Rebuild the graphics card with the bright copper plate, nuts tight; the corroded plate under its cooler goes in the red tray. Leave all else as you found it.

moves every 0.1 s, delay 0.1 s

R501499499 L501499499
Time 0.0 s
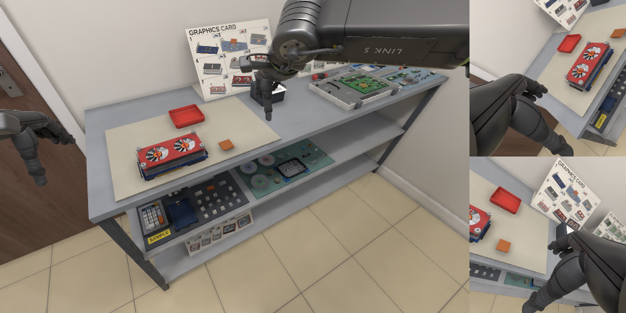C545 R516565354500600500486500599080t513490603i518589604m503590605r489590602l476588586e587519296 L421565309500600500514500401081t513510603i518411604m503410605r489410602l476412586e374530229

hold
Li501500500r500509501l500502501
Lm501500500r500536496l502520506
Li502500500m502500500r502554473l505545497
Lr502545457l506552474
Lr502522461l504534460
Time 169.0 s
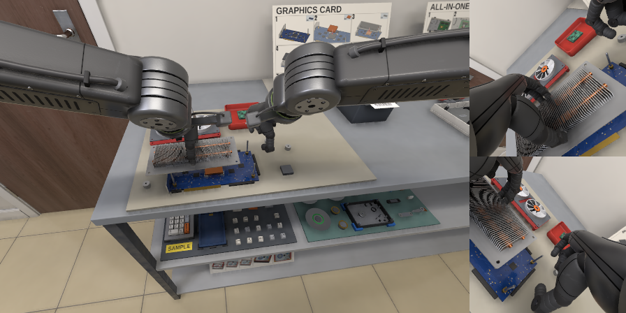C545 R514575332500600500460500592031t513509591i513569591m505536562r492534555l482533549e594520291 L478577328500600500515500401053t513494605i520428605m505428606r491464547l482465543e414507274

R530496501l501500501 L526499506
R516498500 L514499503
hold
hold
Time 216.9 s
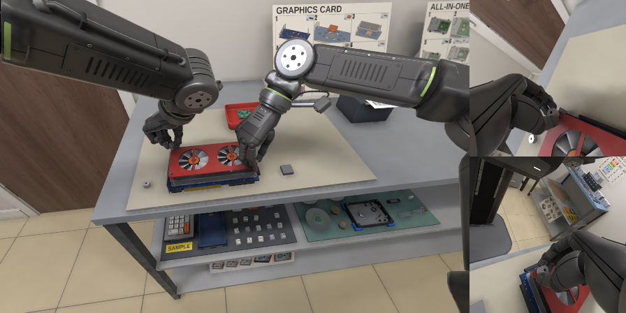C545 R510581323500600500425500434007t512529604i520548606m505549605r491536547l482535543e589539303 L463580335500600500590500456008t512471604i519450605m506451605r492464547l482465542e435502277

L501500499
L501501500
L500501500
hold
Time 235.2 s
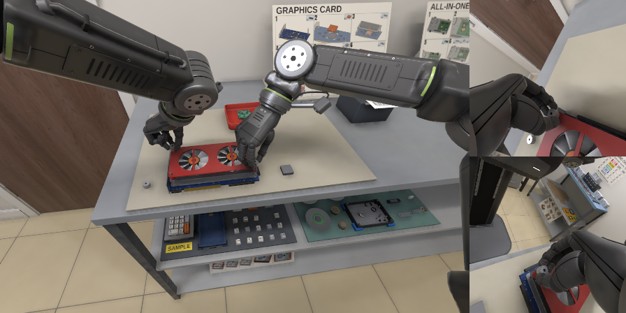C545 R510581323500600499425499434008t513528604i520549605m505549605r492534553l482533548e589538302 L463581336500600500590500456008t512471604i520451606m505451605r492466554l482467549e436501277

R499499498501516499500r500500498 L499498499500516500500r500500498l500500498
R499499498500532499500i499496499r500500498l500500498e519493486 L499498499500531500500t502491497r500500498l500500498
R499499498500548500500r499500498l500500498 L499498498500547500500t502490497r500500498l500500498e454505490
R500498499500559500500 L500499498500559500500t502489497r500500498l500500498e436516490
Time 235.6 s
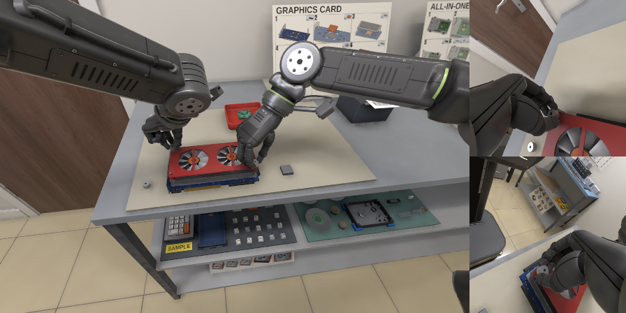C545 R510581323501600500413501452008t512528604i520549605m505549605r492534551l483533546e591538301 L463581336500600500579500438008t512472604i520452606m505451605r492466551l482467547e433501276

R499498499500565501500t501511497i499495499m500495498r500500498l500500498 L500499498500565499500t501487496i498508497m500504498r500500498e426526488
R499498499500567501500t502512496m500494497r500501498 L500498498501568499500m500505498r500500498l500499498e423538488
R499498498501568502500t502513496i498494498l500501498 L499498499501569499500
R499498498501568502500r500501498 L499498499501569499500m500506497r499499499
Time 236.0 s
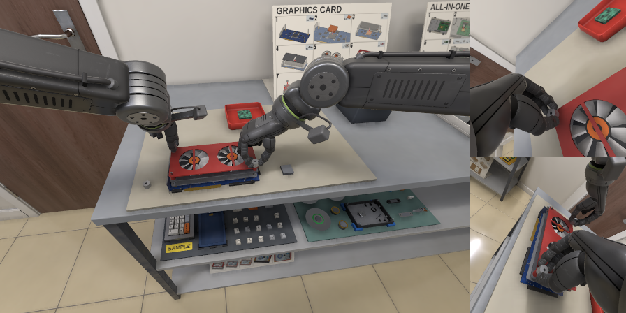C545 R510582324502600500402502521008t512528604i520549606m505549605r492534549l482533544e600531292 L463581336500600498519498402007t512471604i520451606m505450605r492467549l482466544e412507273

R499498498501568502500 L499499499501569499500r499499499l500499499
R499498498501569502500i499494498r500501499e468461500 L499498499501569499500
R500498499501569501500 L499498500502569498500
R500498499502570501500 L499498500501569497500m500507497r500499499
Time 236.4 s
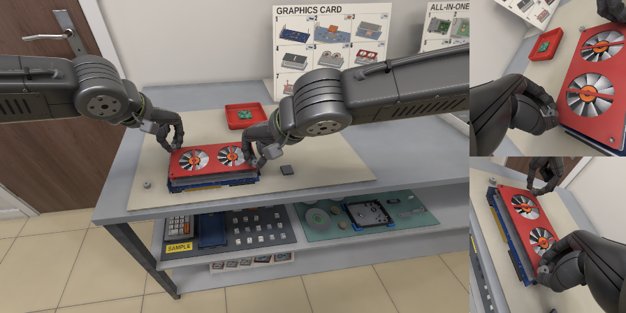C545 R510582323501600498444502583008t512529604i520549605m505550605r492535547l482534543e596518288 L463581335498600498445497417008t512471604i520451606m505450605r491466548l482465543e396520269

R499498499502570500500e432460509 L500499500501569497500
R499499499502569499500e420454500 L500499499500569497500
R500499499501565498500e414452488 L500499499500565497500e522526531
R500499499501558498500t502509497i499496498m499494497l500501500e424463486 L501498498500558497500t501491497i499507498m500504498r500499500
